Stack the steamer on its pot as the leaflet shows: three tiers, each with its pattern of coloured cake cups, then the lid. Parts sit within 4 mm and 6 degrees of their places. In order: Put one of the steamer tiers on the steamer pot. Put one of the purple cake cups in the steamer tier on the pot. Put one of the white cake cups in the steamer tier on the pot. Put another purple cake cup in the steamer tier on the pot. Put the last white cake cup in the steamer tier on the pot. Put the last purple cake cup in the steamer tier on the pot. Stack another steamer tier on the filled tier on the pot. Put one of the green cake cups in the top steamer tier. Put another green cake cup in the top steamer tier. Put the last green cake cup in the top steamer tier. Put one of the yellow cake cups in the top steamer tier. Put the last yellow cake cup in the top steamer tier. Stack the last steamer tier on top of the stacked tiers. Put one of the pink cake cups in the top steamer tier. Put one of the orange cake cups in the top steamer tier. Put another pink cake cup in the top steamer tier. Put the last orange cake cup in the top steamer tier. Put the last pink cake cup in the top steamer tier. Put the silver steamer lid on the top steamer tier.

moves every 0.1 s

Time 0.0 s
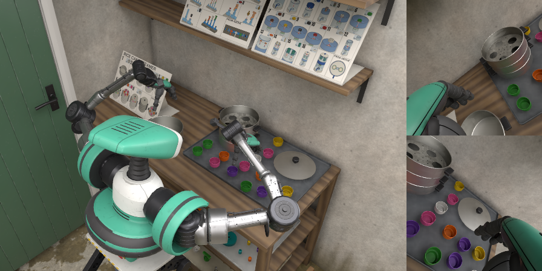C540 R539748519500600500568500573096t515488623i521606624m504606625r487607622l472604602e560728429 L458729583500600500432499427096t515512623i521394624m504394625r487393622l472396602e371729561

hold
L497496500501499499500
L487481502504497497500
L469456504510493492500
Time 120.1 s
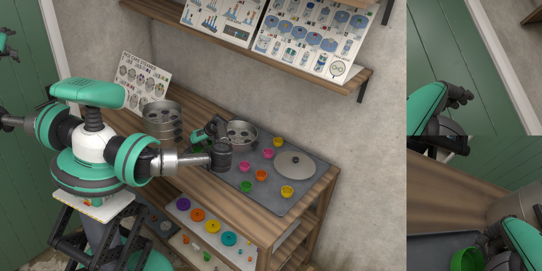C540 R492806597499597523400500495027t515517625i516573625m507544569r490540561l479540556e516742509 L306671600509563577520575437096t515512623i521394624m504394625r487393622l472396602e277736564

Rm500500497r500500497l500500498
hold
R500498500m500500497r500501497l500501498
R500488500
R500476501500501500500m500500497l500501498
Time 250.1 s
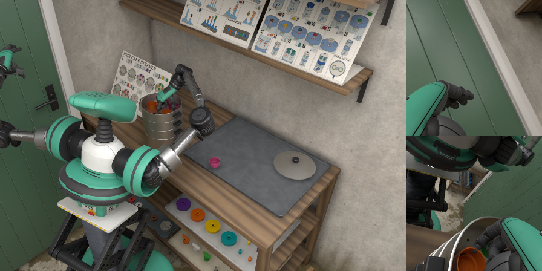C540 R454761610500600500408500461027t515517624i515574625m506545562r490543556l478542551e499726545 L306689600509563577520575437096t515512623i521394624m504394625r487393622l472396602e279756561

R500504500
hold
hold
R500500500
hold
hold
hold
R500500500
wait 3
Rt501514498
Rt500506499i500494499
Rt500499500i500501500
hold
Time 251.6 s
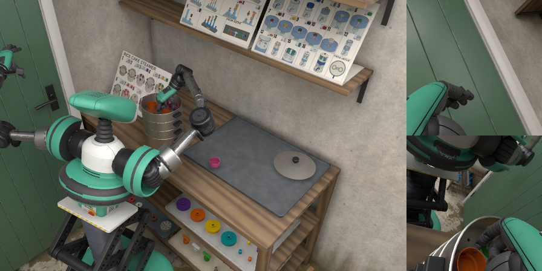C540 R454760610500600500408500461030t515516624i515575625m506545562r490543556l478542551e499727545 L306689600509563577520575437096t515512623i521394624m504394625r487393622l472396602e280756561

Rt500499500i500501500
Rt500499500i500502500
Rt500497500i500503500
Rt500495500i500506500m500499505r500499502l500499501
Rt500497500m500498507r500498506l501498505
Rm500498507r500499504l500498504
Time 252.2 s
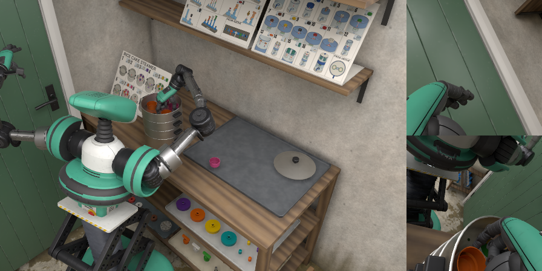C540 R454761610500600500408500461037t514511624i515581625m506543567r490542558l478541552e499727545 L306689600509563577520575437096t515512623i521394624m504394625r487393622l472396602e280756561

Rm500500506l501498505
R500493500m500501505r500498504l501499504
R500484500l501499504
R503472497500501500500l500500502
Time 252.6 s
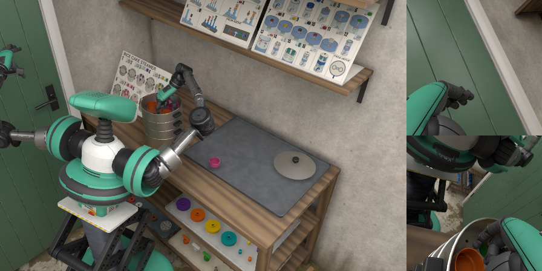C540 R454758610500600500408500461037t515511624i515582625m506543574r490540564l479539558e498726546 L306689600509563577520575437096t515512623i521394624m504394625r487393622l472396602e280756561

R508462492500503500500r500500502l500500501e498485492
R518465483500505500500t501498500i500503500e507485482
R529477472500507500500r500501501e520491469
R538495467500508500500
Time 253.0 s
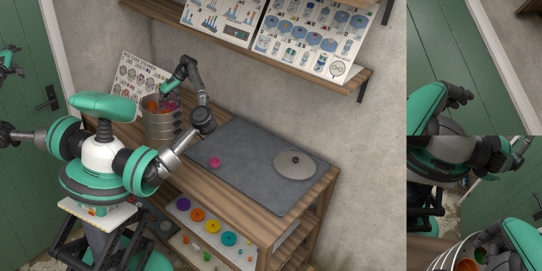C540 R461745603500600501406500467040t515510624i515585625m506544574r490540566l479539559e501721538 L306689600509563577520575437096t515512623i521394624m504394625r487393622l472396602e280756561

R540510467500509500500
R539523471499509500500
R537531475499508500500e523516463
R534536479499508500500
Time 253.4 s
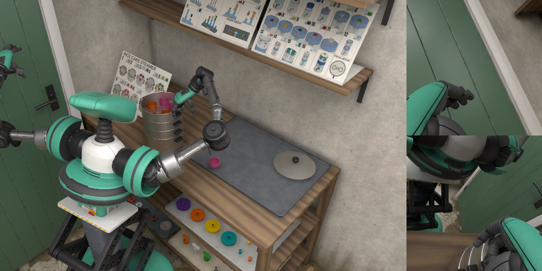C540 R477753591500600500402500479040t515509624i515585625m506544574r490540566l479539559e513727521 L306689600509563577520575437096t515512623i521394624m504394625r487393622l472396602e280756561

R532539481499509500500
R532542483499509500500
R532542486500508500500e510519473
R531542488500508499500e508517475
